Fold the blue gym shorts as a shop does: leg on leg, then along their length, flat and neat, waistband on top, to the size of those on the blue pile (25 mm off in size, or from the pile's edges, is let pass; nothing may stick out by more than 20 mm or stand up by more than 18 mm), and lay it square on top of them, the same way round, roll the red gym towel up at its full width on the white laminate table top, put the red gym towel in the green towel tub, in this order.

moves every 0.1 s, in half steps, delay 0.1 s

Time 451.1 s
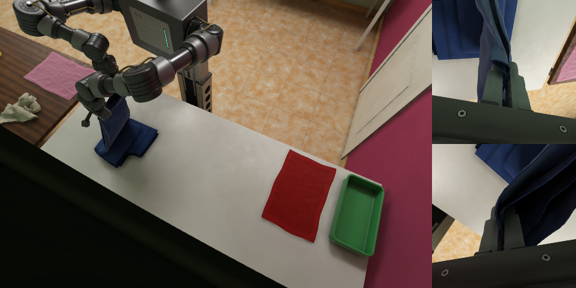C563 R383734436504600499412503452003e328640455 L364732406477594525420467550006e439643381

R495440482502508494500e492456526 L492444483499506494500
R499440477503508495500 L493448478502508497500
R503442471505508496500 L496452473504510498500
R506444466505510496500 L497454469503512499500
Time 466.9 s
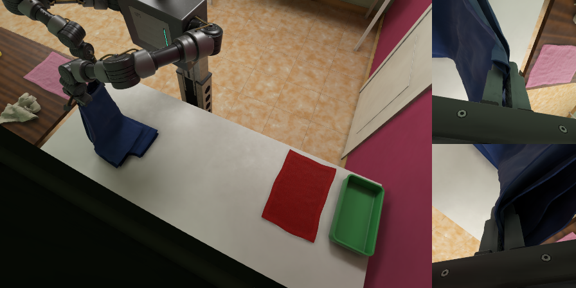C563 R351742459500600496417498445003e303643484 L334737427464590522419457541006e418654398

R489526509501500503500 L491524506502498504500
R490524508 L492522504
R494522505 L494520501501500503500
R498520503502502501500 L498518499501500503500
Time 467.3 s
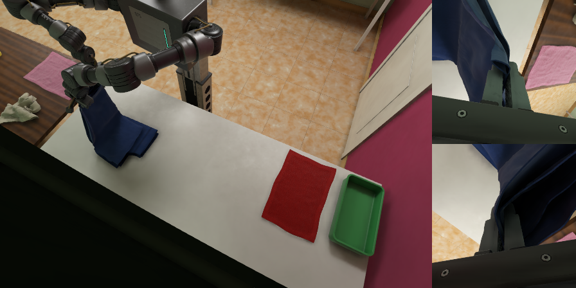C563 R349747460499600496417497445003e301647484 L332742428462589523420455540006e417658398

R501520503502500504500 L501518498
R502518501502500504500 L502516497
R503518499502500504500 L502514497
R506516499 L505514496
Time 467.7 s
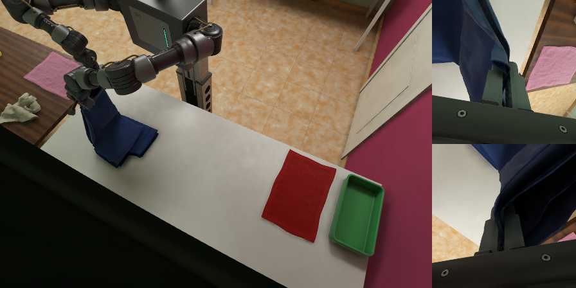C563 R349751460497600498417496445003e302651481 L332746428461589524420455540006e417661398

R504514501501500503500 L505512496
R504508501 L505508496
hold
R502500501
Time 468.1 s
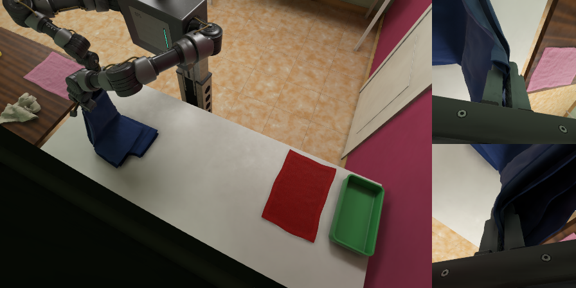C563 R349753460496600498417496445003e303652479 L333748427461589524420455540006e417662397

hold
hold
hold
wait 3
R508508498501500503500 L509508494
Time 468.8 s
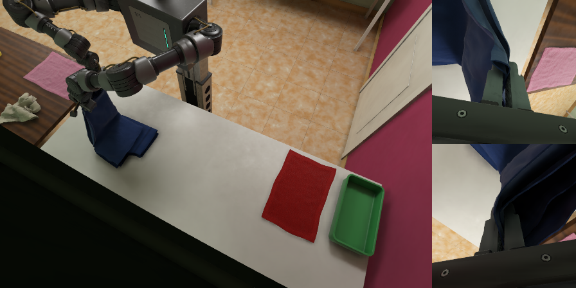C563 R349753460496600498417496445003e303652479 L333748427461589524420455540006e417662397

R516516494502500504500 L517518490501500503500
R521522490e529512457 L523524487
R522520489502502504500e528512459 L523522484502498504500
R521520490e528520463 L523522487
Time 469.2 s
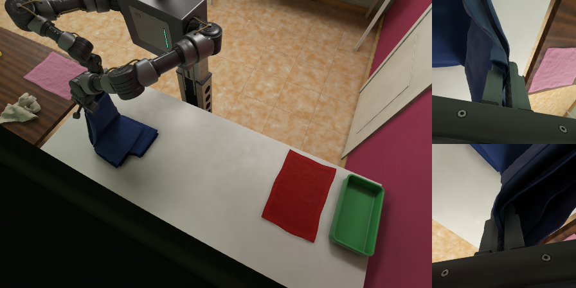C563 R352756458494600499417495445003e308655472 L336751426460589524421454540006e420665394

R520522492501500503500e526522465 L523522487501500503500
R519522494501500503500 L521522487
R520522492501500503500 L522524489501500503500
R523522491502500504500 L523524487
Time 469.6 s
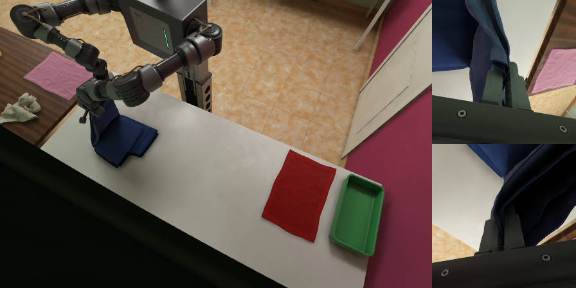C563 R356760457492600500417493445003e311658467 L340756424459588525422452540006e423667390

R524522490 L525524485501500503500e521514480
R524520490502500504500 L525522485501500503500e520510482
R523520491 L523524487501498503500e522514481
R521520490501500503500 L522522486501498503500e525514481
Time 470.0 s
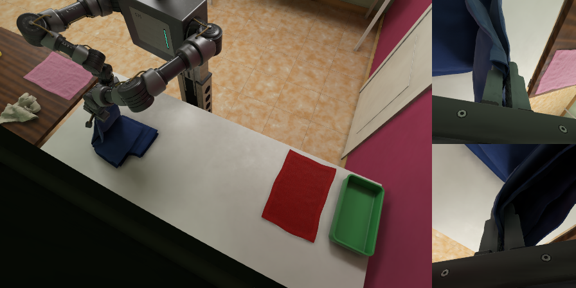C563 R360765454490599502417492444003e318663459 L345761421458587526423451540006e428671386

R523524491 L523524487501500503500e522520481
R523522491501500503500 L523522484502500504500e522514481
R524522493 L525524485e521516483
R524522490501502503500 L525522485501498503500
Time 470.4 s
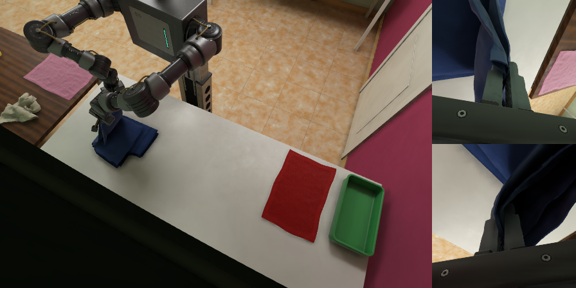C563 R365770452489599502417492444004e323667454 L350766419456586527423449539006e432675382

R524524490501502503500 L525522485501500503500
R524524490501500503500 L525522485501500503500
R524522490501500503500 L525524485502500504500
R524522490501500503500 L525524485
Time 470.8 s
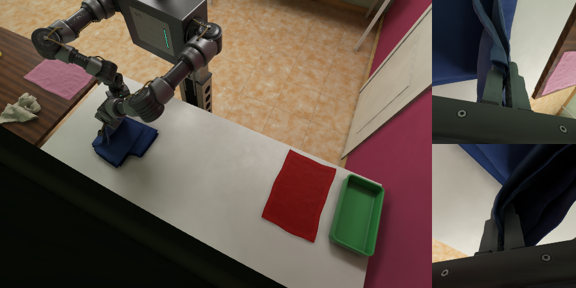C563 R369774450487599503417491445003e329672450 L355771417455585527424447538006e437678379

R526522491501500503500 L526522486499498504500
R524522493501500503500 L526522486499498504500
R524522493501500503500 L525522485
R523522491501500503500 L523520487502500504500
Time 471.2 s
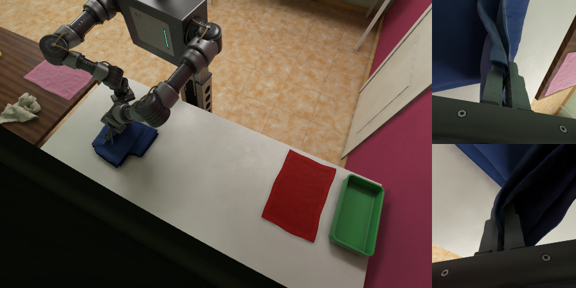C563 R374779448485599503418490444004e335677447 L360776415453584528425445538006e442682377

R523522491 L523520487
R523520491501502503500 L523522487501500503500
R523518491 L522520486501500503500
R522520493501500503500 L521520487502500504500
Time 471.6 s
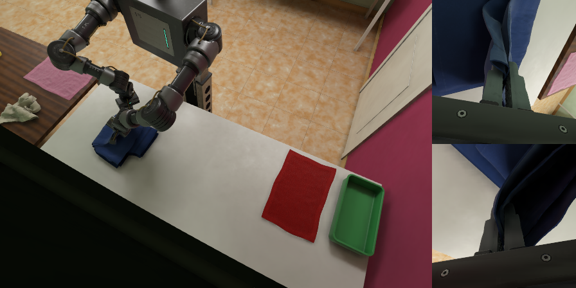C563 R378783446484599504417489445003e341681444 L364780412451582529426443537006e446686375

R522520493 L521520487
R520518492501500503500 L521522487499498504500
R520518492502500504500 L521520487499498504500
R521518495 L521520487502500504500
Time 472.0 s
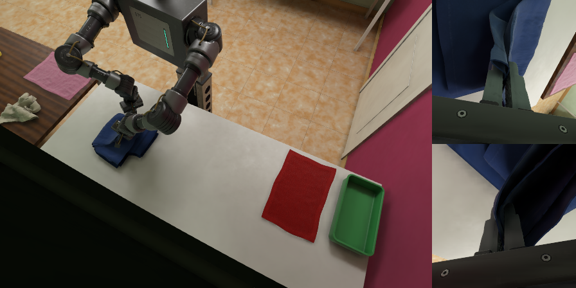C563 R381787444483598505418488444003e345683443 L368784411450581530428442537006e450689373

R522518493 L521518487502500504500
R519518494501500503500 L521520487
R519518494 L521520487499498504500
R519516494501502503500 L518518488501500506500
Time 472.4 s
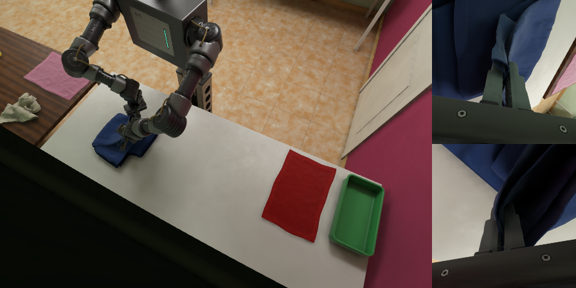C563 R385791442481598506418487444003e350687441 L372788409448580531429440536006e455693372

R521516495 L521518487e532528495
R521518495501500503500 L520520489502500504500e531528497
R519518494 L518520488
R519516494501500503500 L518518488501498506500
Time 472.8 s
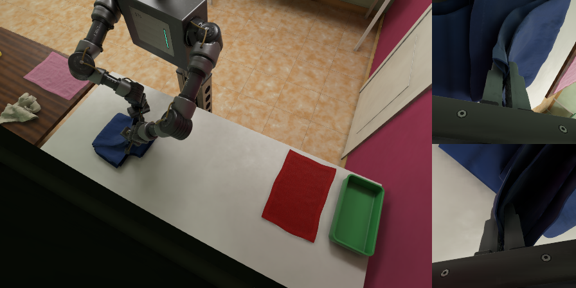C563 R389795440479598507418486444004e356691440 L376793407446578532431437535006e461698371

R518514495 L518516488
R519514496501500503500 L518518488501498503500
R517514497 L515516489501500503500
R511510498 L511510491501500503500
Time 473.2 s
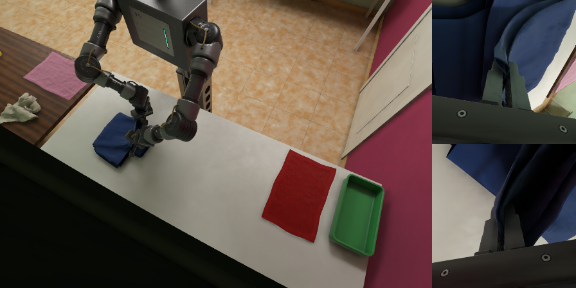C563 R392798439477597507419485444004e361694439 L380797406444576533432435534006e465701371

L505504493
hold
hold
hold
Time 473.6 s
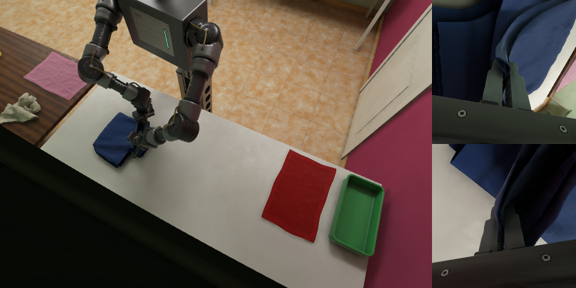C563 R393799438477597507419485444004e362694439 L381798405444576533433435534006e466702371

hold
R506502502502500501500 L503504495501498506500
R507506500 L506510495503498509500
R508510498502502504500 L509514494505498511500
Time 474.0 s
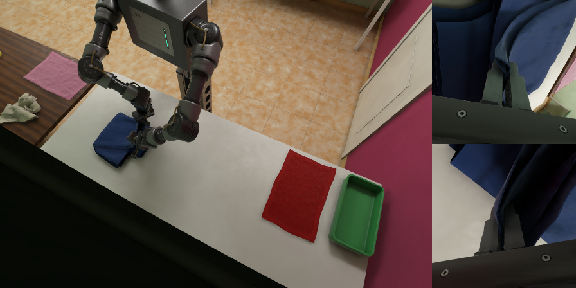C563 R393799438477597508419485444004e363695439 L381798405442574534434433534006e468704372

R508510498 L507512493503500509500
R509510497501500503500e514520505 L506514495503500509500
R508508498501500503500e510524507 L506514495505500511500
R507510497501500503500 L506516495505498511500
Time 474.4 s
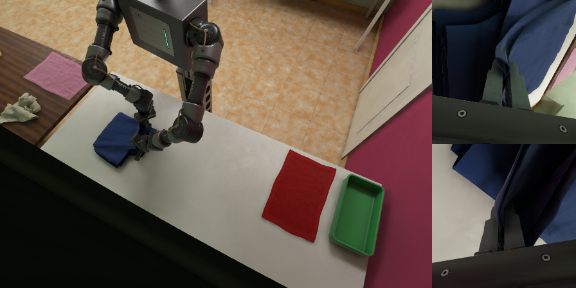C563 R394801438475596509419484444004e365697439 L383801405438570536438429532006e470707372

R507510497501500503500 L508514496505498511500
R508510498501500503500 L509514494505498511500
R508508498501500503500 L508512496505500511500
R506504499 L505508496
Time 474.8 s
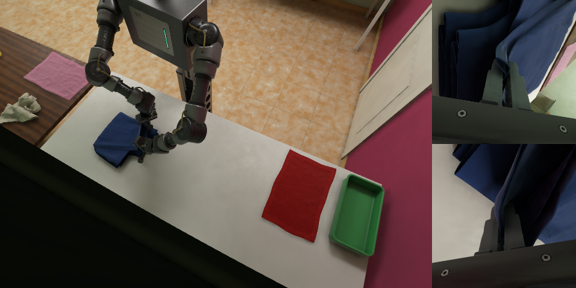C563 R396804437473596510419483444004e368700440 L384805404433563538443423528006e474713375

hold
hold
hold
R502500501500500500516 L501500496
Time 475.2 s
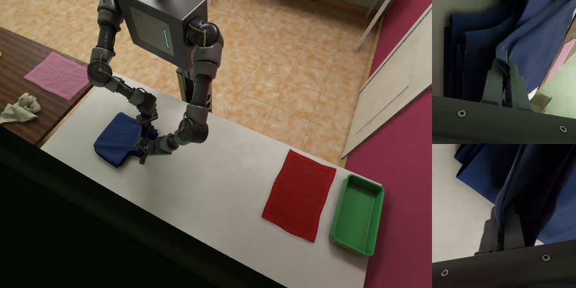C563 R396804437473596510419483443003e369700440 L385805404432562539445422528006e475714375

hold
hold
L501498498499500502500
R501498498
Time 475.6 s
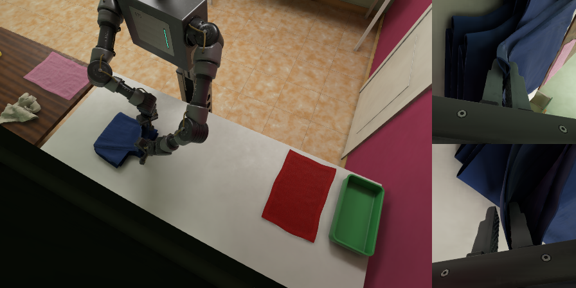C563 R396804437473596510419483443019e369701440 L385805404432562539445422528006e475714375

R505490496
R512478493 L500500500
R517470492498500499500
R518464491497500498503
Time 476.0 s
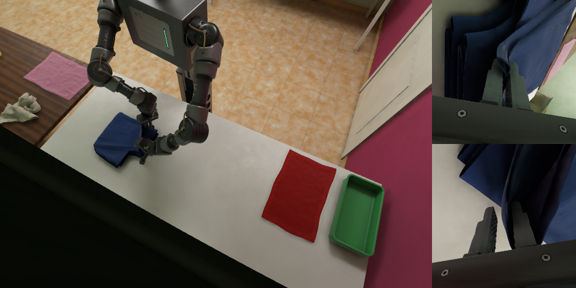C563 R397802436473596510419483443019e370699440 L385805404431562539445421528006e475714375

R520462492496500495500
R521460490497500493500
R521458490495500489500 L499500497502500504500
R523456491495500487500 L497500493504500508500
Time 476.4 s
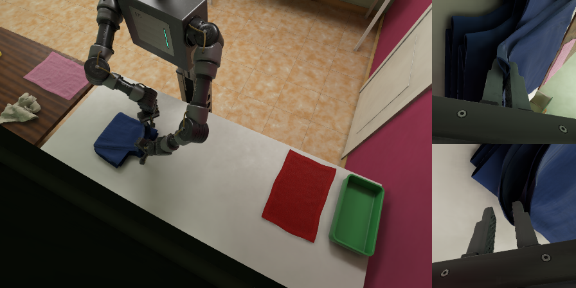C563 R402793434477597507419485444022e368693438 L385805404431561539445421528006e475715375

R519450494493500485500 L496500492506500509500
R517446497492500483500 L494500491505498511500
R506438502491500482500e452440499 L494500491505498511500
R495432511492500483500e448428501 L497500491505500511500
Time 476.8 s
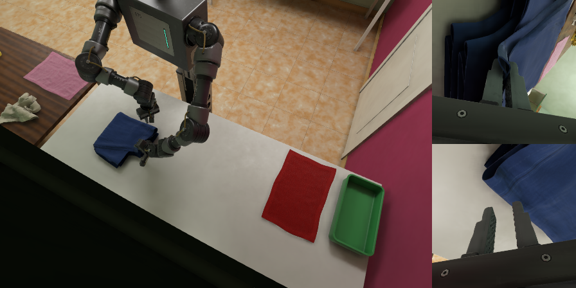C563 R405784433486599503418490444022e363687437 L384805402428556541450417525006e476717376

R478426521494500484500e434432511 L497498493504500508500
R470432526495500487500e426448520 L498500496503500507500
R476456517496500492500e448468516 L498500496
R490484508e479484505
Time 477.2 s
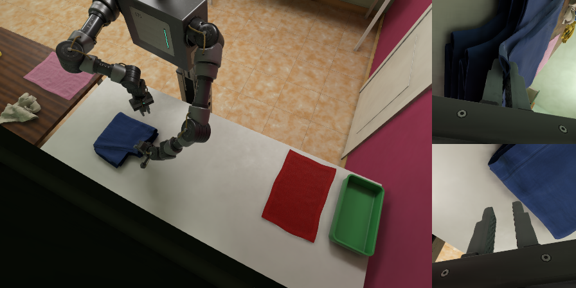C563 R402770436497600497417496445022e350674439 L384805401425551542455414523006e477720378

Re497500501
hold
hold
hold
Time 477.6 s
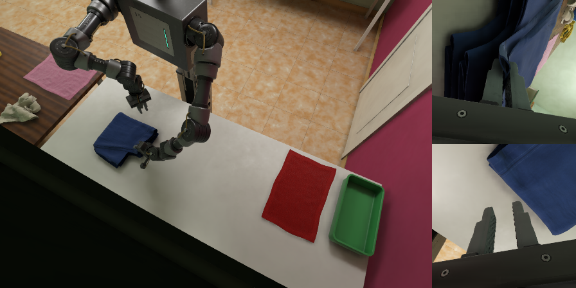C563 R401768437498600497417497445022e348673440 L384805400424550542455414523006e477720378

hold
hold
R500500500 L498500499
R500500500
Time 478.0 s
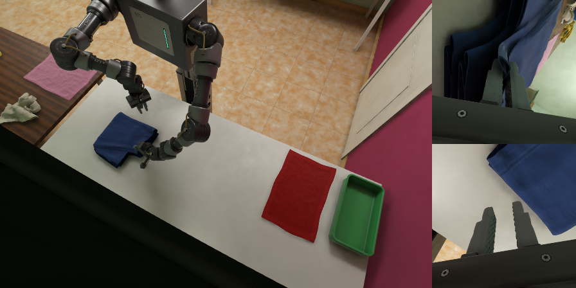C563 R401768437498600497417497445022e348673440 L383805401425550542455414523006e477720378

hold
R497500501
hold
hold
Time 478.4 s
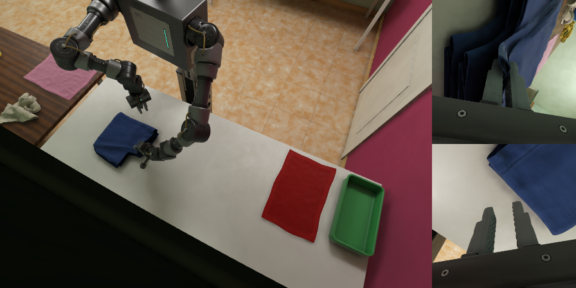C563 R400768437498600497417497445022e347673440 L383805401425550542455414523006e477720378

hold
hold
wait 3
L500498500502500501510
L500496500502500501512
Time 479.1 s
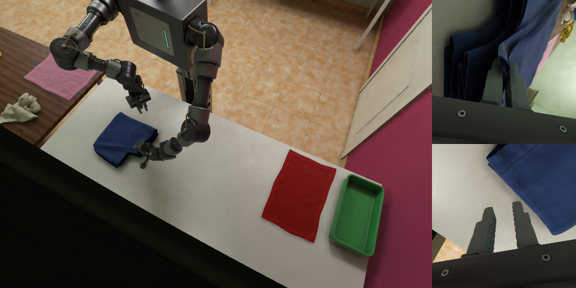C563 R400768437498600497417497445022e347673440 L383806401425550542455414523006e477720378

L508496496
R499500502501502498497 L517494492500500500504
R490502508501508498500 L525494488
R479504513500516500500 L529492486
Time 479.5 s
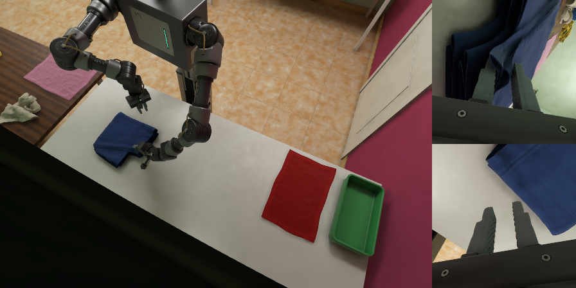C563 R400768437498600497417497445022e347673440 L385805400424550542455413522020e478719378

R470506516500520500500 L534492482
R463508518500524500497 L537488482
R458508522501528498500 L540482481
R457508524501530498497 L537476482
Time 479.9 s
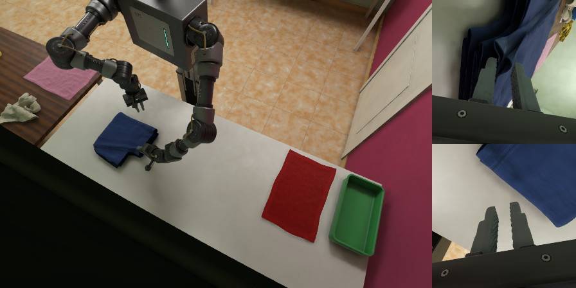C563 R394770441498600497409497459016e339675444 L392803396424550542455413523020e486716374

R454508524501532498500 L524476483498500496500
R451510525500534500500 L511476483494500491500
R448512527500536500500 L504472483492498487500e495452475
R446512529501536498496 L504470481493498485500
